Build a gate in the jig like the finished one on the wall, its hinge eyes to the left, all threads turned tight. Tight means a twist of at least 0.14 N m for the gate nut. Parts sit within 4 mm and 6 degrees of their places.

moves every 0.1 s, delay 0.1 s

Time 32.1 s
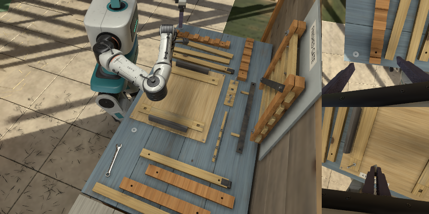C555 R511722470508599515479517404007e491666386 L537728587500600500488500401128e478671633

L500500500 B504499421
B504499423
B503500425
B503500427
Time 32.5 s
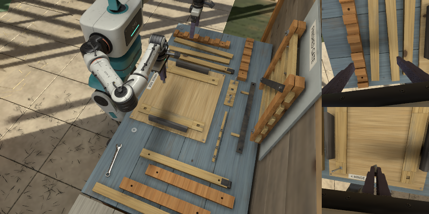C555 R502722450511599513456517412007e462666374 L556728558500600500464500407128e511671617

B503500431
B503500436
B503500442
B503500448
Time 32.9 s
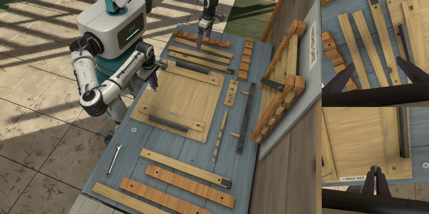C555 R492722437513599511440517422007e435666371 L566728533500600500447500415128e535671597

L500500501 B502500454
B502500460
R500500501 B501500467
B501500475
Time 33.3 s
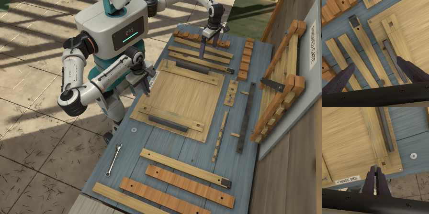C555 R481722428515599508428517433007e417666371 L570728509500600500433500425128e548671580

L500500501 B501500483
R501500500 B501500491
L500500501
hold
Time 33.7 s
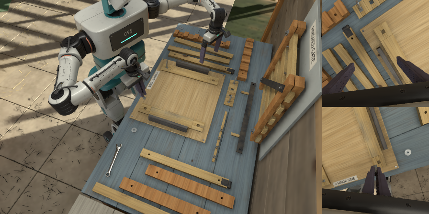C555 R477722425515599507424517437007e410666372 L571728501500600500429500429128e553671573

hold
hold
R500519500
R500538500
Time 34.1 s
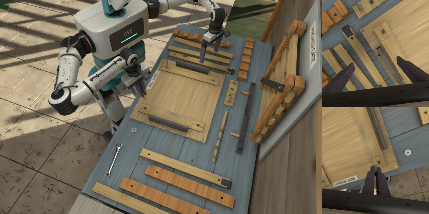C555 R477722425515599507424516437007e410666372 L571727502500600500429500429128e553671574

R500544499
R500539499
R500523500
R500507500
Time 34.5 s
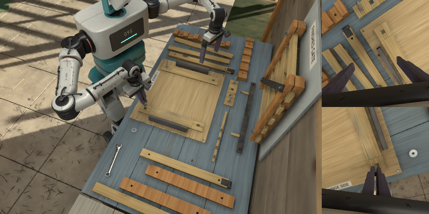C555 R477740425515599508424516437007e409676372 L571727501500600500429500429128e553671574

hold
hold
R500502500500501500500
R500505499
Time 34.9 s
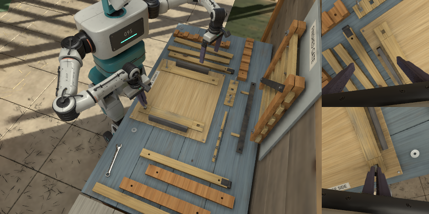C555 R477742425515599507424516437007e409677372 L571728502500600500429500429128e553671574

R500505500
R500502500
R498501499
R496501498
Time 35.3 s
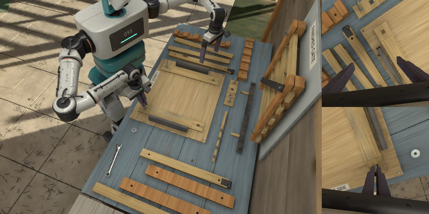C555 R477743425516599507423517438007e409678372 L571727502500600500429500429128e553671574

R496501498
R497502499
R498503500498500505500
R501504501496500509500
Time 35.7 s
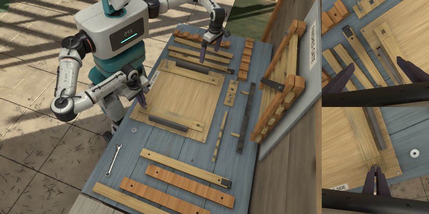C555 R477744424516598507423517438007e407678372 L571728502500600500429500429128e553671574

R502505502495500512500
R503505502495500511500
R502503501497500507500
hold
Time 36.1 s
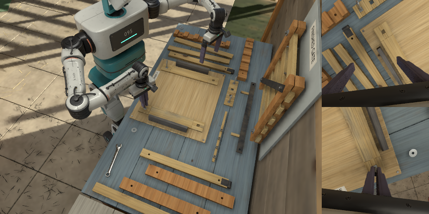C555 R478745425501600500422501437007e420677374 L571728502500600500429500429128e553671574

hold
R500501500500500500520
hold
hold
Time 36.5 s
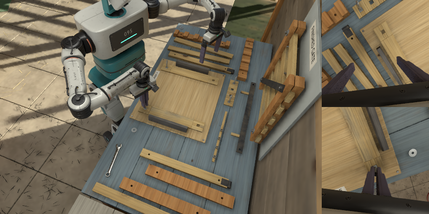C555 R478745425500600500422500438007e422677375 L571727502500600500429500429128e553671574

hold
hold
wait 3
R500489500e500490499 L513501491500500500460
R499477499 L526502481500501500460
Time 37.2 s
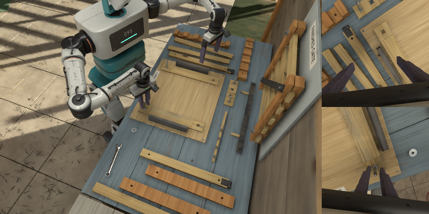C555 R478746425500600500422500438027e422677375 L571727502500600500429500429128e553671574

R496467493 L534504475500503500460
R490464485500499500500 L537504472500504500500
R481475471500498500500 L538503471500504499460
R474490460500498500500 L539502471499504498460
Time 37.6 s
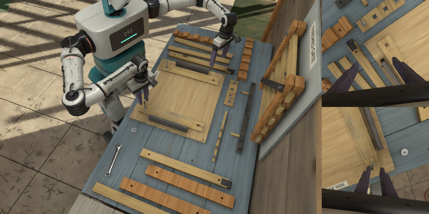C555 R476732422500600500422500437027e418670373 L584729491499600500427499432091e559672561

R471497455500497500500 L539502471499504499460
R470498455500497501500 L539503472500504499476
R471498455500497501500 L535503474
R471498454500497500500 L529502478499501498500e502496466
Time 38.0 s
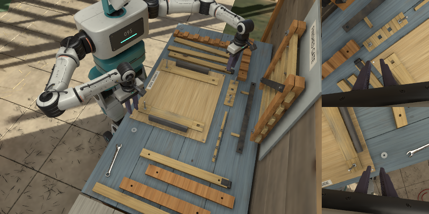C555 R464729403500600500425500434027e395669372 L601730479498600500423499437028e563674542

R471497454499497500500 L517501488499501498500e501496481
R471497456499497501500 L506500497e500498496
R474497459
R478498465499499500500 L501500500
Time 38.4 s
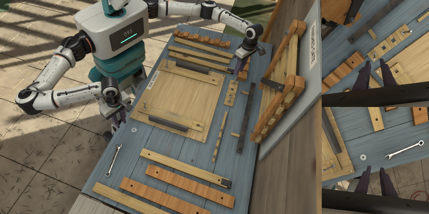C555 R451728382500600500428501431027e376669375 L609731473499600500422500438028e564672532

R487500480
R496500494
hold
hold
